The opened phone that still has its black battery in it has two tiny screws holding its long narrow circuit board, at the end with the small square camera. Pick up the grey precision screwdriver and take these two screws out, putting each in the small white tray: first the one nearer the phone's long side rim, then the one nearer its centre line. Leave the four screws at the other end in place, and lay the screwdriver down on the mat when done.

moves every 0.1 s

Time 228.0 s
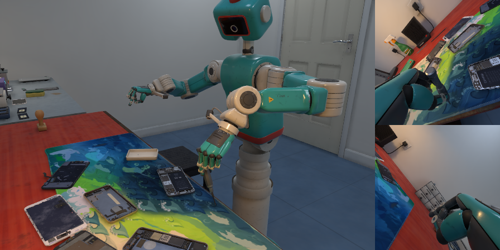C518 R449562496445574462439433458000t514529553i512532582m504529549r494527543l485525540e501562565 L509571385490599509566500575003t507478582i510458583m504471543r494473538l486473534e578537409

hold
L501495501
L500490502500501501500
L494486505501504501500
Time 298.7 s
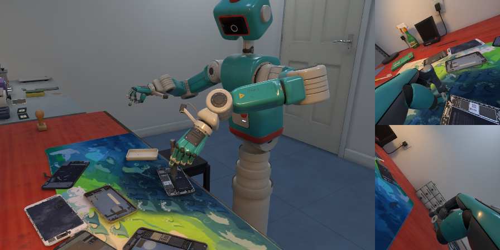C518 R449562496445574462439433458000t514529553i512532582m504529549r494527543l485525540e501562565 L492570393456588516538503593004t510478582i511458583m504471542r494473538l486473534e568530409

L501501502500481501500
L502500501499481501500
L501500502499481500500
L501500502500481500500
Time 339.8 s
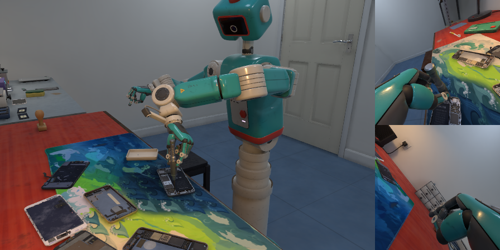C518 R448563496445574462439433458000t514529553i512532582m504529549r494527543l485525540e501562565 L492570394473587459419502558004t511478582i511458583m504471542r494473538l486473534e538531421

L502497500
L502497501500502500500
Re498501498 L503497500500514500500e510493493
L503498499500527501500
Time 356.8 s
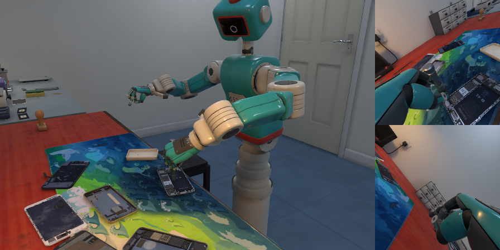C518 R448562496445574462439433458000t514529553i512532582m504529549r494527543l485525540e501562565 L492570393484586548596502527004t510478583i510458583m504471542r494473538l486473534e557538410

L503500502500480501500
L503500502500480501500
L502500502500480501500
L502500502500480500500
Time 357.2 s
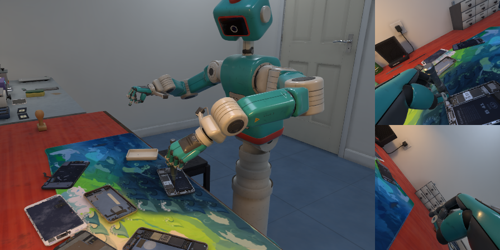C518 R449562496445574462439433458000t514529553i512532582m504529549r494527543l485525540e501562565 L492570393470586542584503554004t510478583i510458583m504471542r494473538l486473534e567536408

L502500502500480500500t500490497i502512496
Re499500499 L502500502500480501500e504487501
L502500502500481501500
L502500502500481500500e500495500
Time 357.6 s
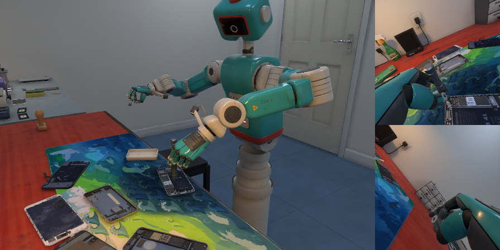C518 R449562496445574462439433458000t514529553i512532582m504529549r494527543l485525540e500562565 L492570393459586531566504575004t510478583i510458583m504471542r494473538l486473534e570531409

L501500502500480500500
L501500502500479500500
L501499502500479500500
L500499501500481501500
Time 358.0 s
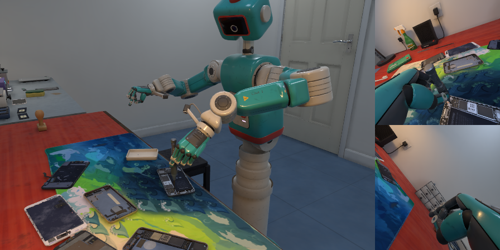C518 R449562496445574462439433458000t514529553i512532582m504529549r494527543l485525540e501562565 L492570394452586518542504591004t510478583i510458583m504471542r494473538l486473534e570531409

L500499501500488501500
hold
hold
hold
hold
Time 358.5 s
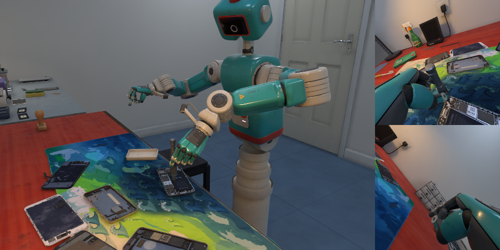C518 R449562496445574462439433458000t514529553i512532582m504529549r494527543l485525540e501562565 L492570393450586515535504593004t509478583i510458583m504471542r494473538l486473534e569531409

hold
L501500500
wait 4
L501499500
L501498501
L501498501
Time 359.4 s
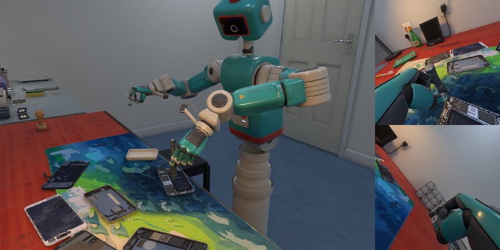C518 R449562496445574462439433458000t514529553i512532582m504529549r494527543l485525540e501562565 L492570393451586515535504593004t509478583i510458583m504471542r494473538l486473534e569531409

L501498501
L501497500
hold
L501497501
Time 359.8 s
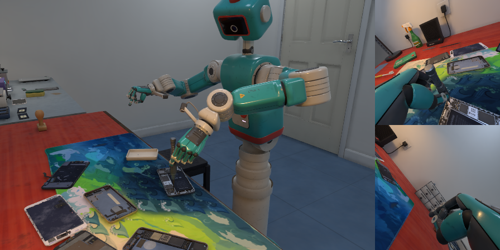C518 R449562496445574462439433458000t514529553i512532582m504529549r494527543l485525540e501562565 L492570393451586515535504593004t509478583i510458583m504471542r494473538l486473534e569531409

L501496501
hold
hold
hold
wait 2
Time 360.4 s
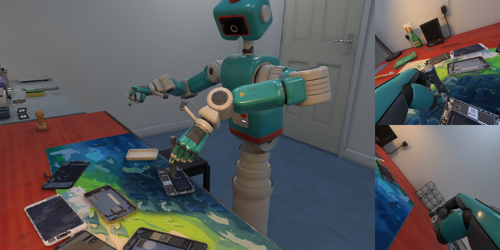C518 R449562496445574462439433458000t514529553i512532582m504529549r494527543l485525540e501562565 L492569393451586515535504593004t509478583i510458583m504471542r494473538l486473534e569531409

L509492492500502500500
L518486483501504499500
L525490476501505500500
L529498472501507500500
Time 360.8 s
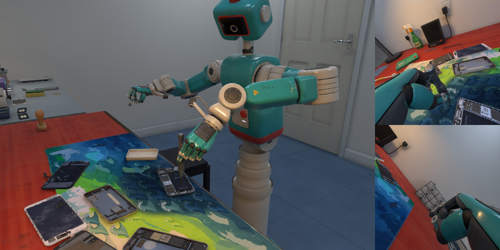C518 R449562496445574462439433458000t514529553i512532582m504529549r494527543l485525540e501562565 L498565387452586518540503592004t509478583i510458583m504471542r494473538l486473534e575531409

L531502469501508499500
L532502469501508499500
L532502470500508499500
L531502471500508499500t502489497i502511496
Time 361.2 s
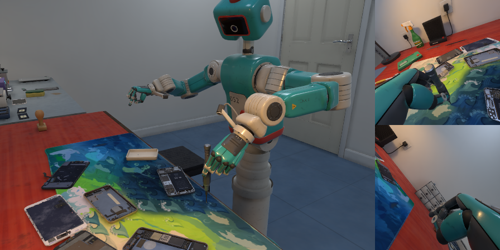C518 R449562496445574462439433458000t514529553i512532582m504529549r494527543l485525540e501562565 L511566374455586525550501587004t509478583i510458583m504471542r494473538l486473534e582534409

L530504471501509499500
L528505474501509499500
L519508483500506500500
L511512492
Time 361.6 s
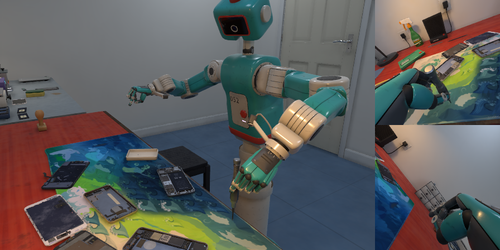C518 R449562496445574462439433458000t514529553i512532582m504529549r494527543l485525540e501562565 L522569363458586531559499581004t509479583i510459583m504471542r494473538l486473534e580536409

L505510498
L501506501499500499500
L496502505496500495500
L492501508494501491500
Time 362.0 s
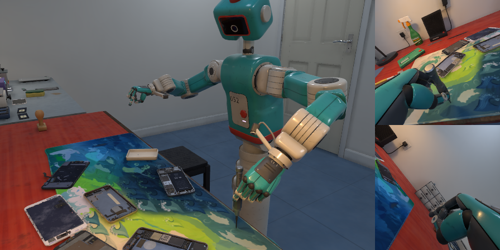C518 R449562496445574462439433458000t514529553i512532582m504529549r494527543l485525540e501562565 L522572363461587529559500581004t510479583i511459583m504471542r494473538l486473534e580537409

L490501509493500489500
Re499501500 L490502509492500489500e494490500
L490503510491500489500
L491503509491500489500
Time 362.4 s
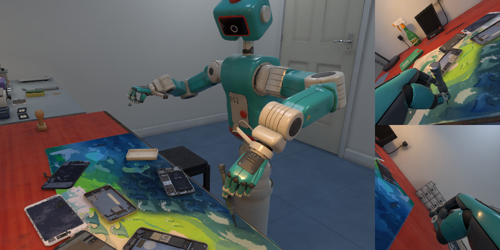C518 R449563496445574462439433458000t514529553i512532582m504529549r494527543l485525540e500562565 L518573366475595519560500580004t511479583i511459582m504471542r494473538l486473534e578534409

L491504509492500490500
L492505509492500490500i501509497
L492505508492500489500
L492505508492500489500e486501499
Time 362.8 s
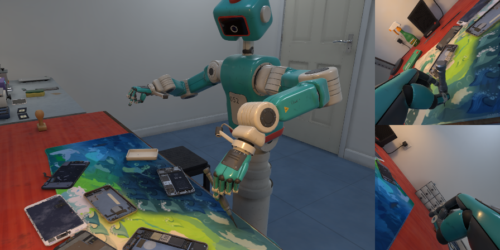C518 R449562496445574462439433458000t514529553i512532582m504529549r494527543l485525540e500562565 L515575368491599508559499580004t510479583i510459583m504471542r494473538l486473534e574531409

L492506508492500490500
L493507508492500490500
L494508508492500489500
L494508507492500489500
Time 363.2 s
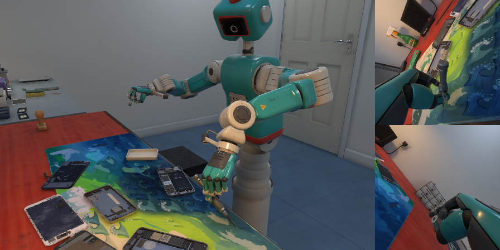C518 R449562496445574462439433458000t514529553i512532582m504529549r494527543l485525540e500562565 L512579371506600496559500580004t510479583i510459583m504471542r494473538l486473534e569532409

L494509506492500490500
L495510506492500490500
Re499501498 L497510506492500489500e482506502
L497510505492501489500e483508503
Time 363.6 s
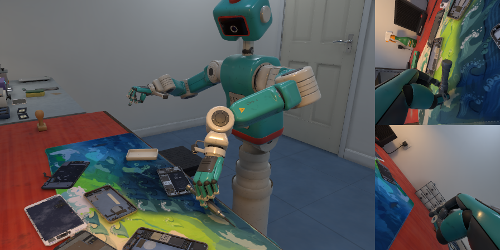C518 R449562496445574462439433458000t514529553i512532582m504529549r494527543l485525540e501562565 L510583373522596484559500581004t510479583i510459583m504471542r494473538l486473534e562532409

L497511504492501490500e481509503
L498510504493500491500
L500506503495499494500
hold
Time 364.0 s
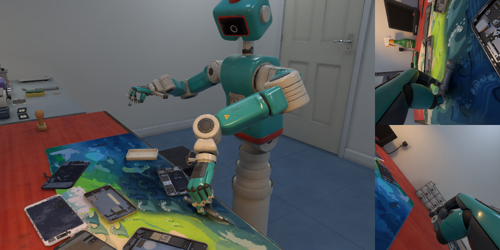C518 R449562496445574462439433458000t514529553i512532582m504529549r494527543l485525540e501562565 L509587374534591475559500580004t510479583i510459583m504471542r494473538l486473534e557535410

hold
hold
Lt501494499i501505499
Lt501500500i500501500
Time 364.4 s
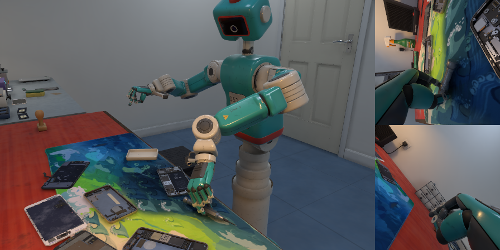C518 R449562496445574462439433458000t514529553i512532582m504529549r494527543l485525540e501562565 L509587374534591475559500581004t510479583i510459583m504471542r494473538l486473534e557535410

Lt500502500i500498500
Lt500504500i500496500
Lt500511499i500490500m500500501r500500501l500500501
Lt500509499r500500502
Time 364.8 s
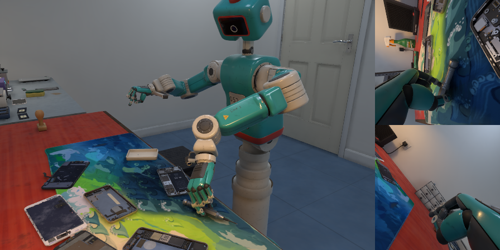C518 R449562496445574462439433458000t514529553i512532582m504529549r494527543l485525540e501562565 L509587374534591475559500581011t510483583i510454583m504471543r494473538l486473535e557535410

Lt500506499i500496500m500500504r500500503l500501504
Lm500500504r500500502l500501503
Lt500499500m500500504l500500502
Lm500500503r500500501l500500501
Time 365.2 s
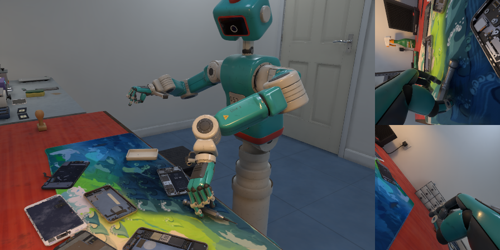C518 R449562496445574462439433458000t514529553i512532582m504529549r494527543l485525540e501562565 L509587374534591475559500581019t510489582i510450583m504471547r494473541l486474538e557535410

L501496501l500500501
L501491501r500500501
L501483501r500501502l500501501
L500474503
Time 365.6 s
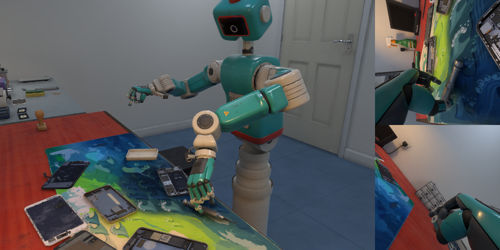C518 R449562496445574462439433458000t514529553i512532582m504529549r494527543l485525540e501562565 L509583374534591475559500580018t510488582i510450583m504471549r494473542l486474539e558533410

L500475504
L500486502
L501496501
hold
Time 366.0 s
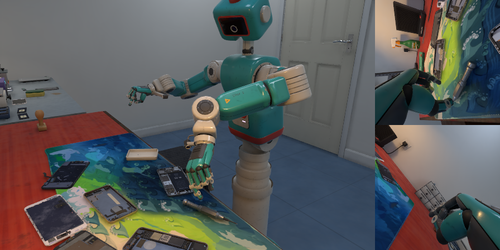C518 R449562496445574462439433458000t514529553i512532582m504529549r494527543l485525540e501562565 L508577374534591475559500580018t510488582i510450583m504471549r494474544l486475539e558531410

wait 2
Lt500502500i500497500
Lt500508500i500491499
Lt500515499i500484498
Lt500517497i500484497
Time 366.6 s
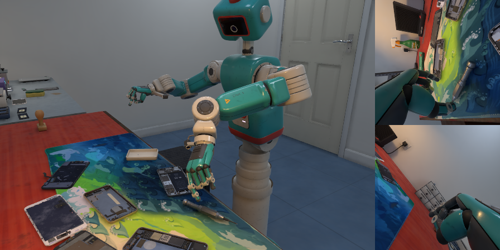C518 R449562496445574462439433458000t514529553i512532582m504529549r494527543l485525540e501562565 L508577374534591475559500580033t510498582i510439582m504471549r494474544l486475539e559531410

Lt500513497
hold
hold
Li500499500
R503500498500499500500 Lt500498499i500503498
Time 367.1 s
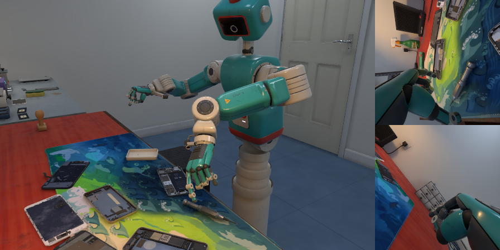C518 R449562496445574462439433458000t514529553i512532582m504529549r494527543l485525540e501562565 L508577374534591475559500580046t510507580i510431580m504471549r494474544l486475539e559531410

R512503483500495500500 L497500504502499503500t500495497i500505497
R522507467500491500500 L494501507504498506500t500493495i500509493
R527509458500488501500 L492501509505498507500t500489493i500509494
R528509456500488501500 L492501509505497507500t500496501i500503500r500500499
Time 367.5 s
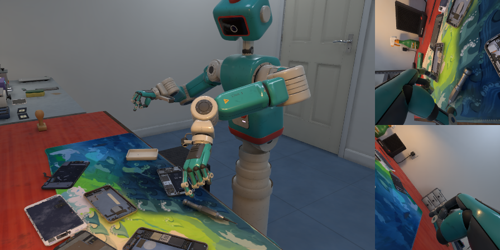C518 R456565484449574456444433452000t514529553i512532582m504529549r494527543l485525540e498569558 L506578377528594480558500582034t510500575i510440574m504471549r494474544l486475539e558531410

R527508456500488500500 L493501509505497507500t500500499i500502499r499500500
R527509456500488500500 L493501509505497508500t500490498i500510499
R527509457500488500500 L492501509504497508500t500492496i500509498
R528509457500488500500 L492501509504498508500t500490497i500509499
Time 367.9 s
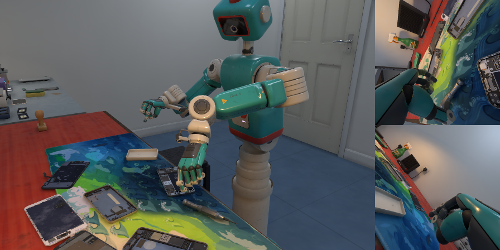C518 R467569465457574449453433443000t514529553i512532582m504529549r494527543l485525540e497577543 L502579380519597488554500584022t510492573i510449573m504471549r493474543l486475539e557532411

R527509457500487500500 L492501510505498507500t501491499i502512500
R527509457500487500500 L493502510505497507500t501492500
R527508457500488500500e500503465 L492502510505497508500i501506500
R527508457500488499500 L492501510505497508500t500494500i500501499
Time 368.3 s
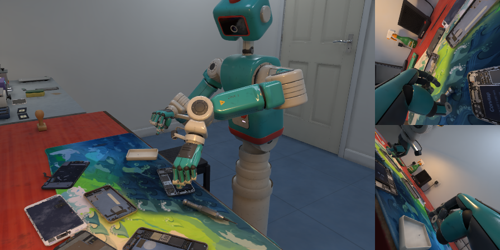C518 R479573446467574442464433435000t514529553i512532582m504529549r494527543l485525540e498581528 L498580384508600495551500586008t511483573i512459573m504471549r493474543l486475539e557533411

R525509457500488499500 L493502510504498507500t500500499i500504498m500500499r500499499l500500499
R524511457500489500500 L493504510503498506500t500500499i500502500m500500501r500499500l500499500
R519516457499493500500 L495506510t500498500
R514520458 L496509511t500496500m500500501e491500503
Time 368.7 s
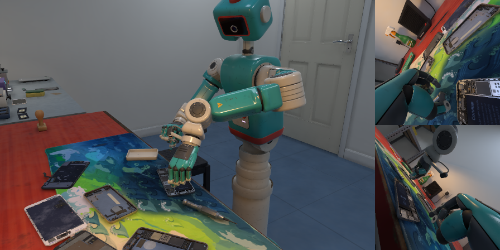C518 R489579427476574438474433430000t514529553i512532582m504529549r494527543l485525540e501581513 L494582388500600500548500588005t511481572i512461573m504471549r493473543l486474539e556534411

R510519464 L497511511t500498499i500502499e491503503
R507515472500500500500e511493474 L497511511t501496498i501505498m500500498r500500499l501500499e492505503
R504509485e504493485 L498510510t500499499i500502499m500500499r500501500l501501500
L498508509t501496499i501503498m500500499r500500499l500500499
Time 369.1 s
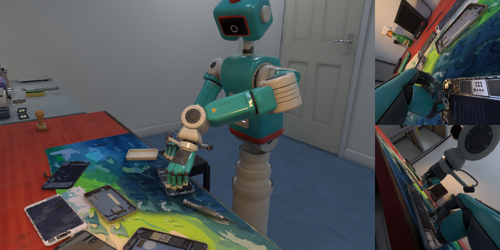C518 R492585415476574438474433430000t514529553i512532582m504529549r494527543l485525540e507580502 L493587391500600500548500588000t512477571i512464572m504471548r493473543l486474539e554535411

L499504506t500500501i500497501m500500501r500500501l500500501
hold
Li499497502
hold
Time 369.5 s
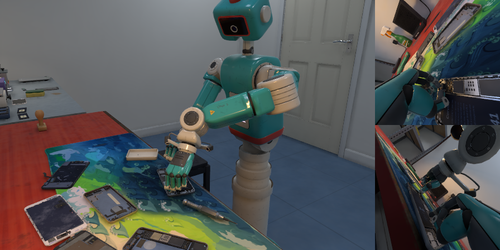C518 R492585415476574438474433430000t514529553i512532582m504529549r494527543l485525540e507580502 L492588393500600500548500588000t512477572i512462573m504471549r493473544l486474540e553536412

hold
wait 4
R499499502 L500498502
hold
R499499502
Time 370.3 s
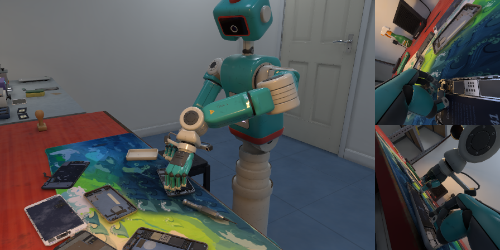C518 R491585415476574438474433430000t514529553i512532582m504529549r494527543l485525540e506579503 L492588393500600500548500588001t512477572i512461573m504471549r493473544l486474540e553536412

L501499502
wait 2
R501500501
R501503502
R501505502
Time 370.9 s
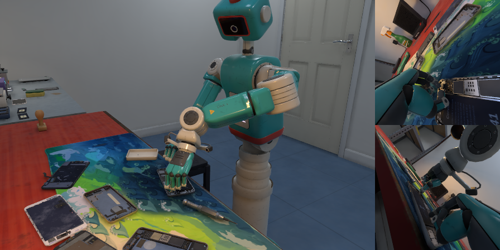C518 R491586415476574438474433430000t514529553i512532582m504529549r494527543l485525540e507580503 L492588393500600500548500588001t512477572i512461573m504471549r493473544l486474540e553535412

R500504502
R500502501
R500501501
R501501501
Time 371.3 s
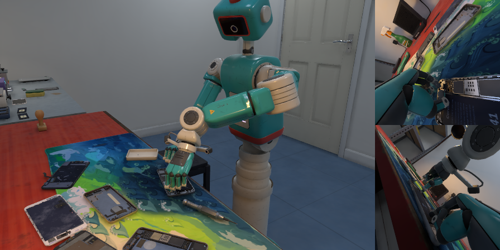C518 R491588415476574437474433430000t514529553i512532582m504529549r494527543l485525540e507580503 L492587393500600500548500588001t512477572i512461573m504471549r493473544l486474540e553535412

hold
R500501502
hold
R500501501
Ri500498499
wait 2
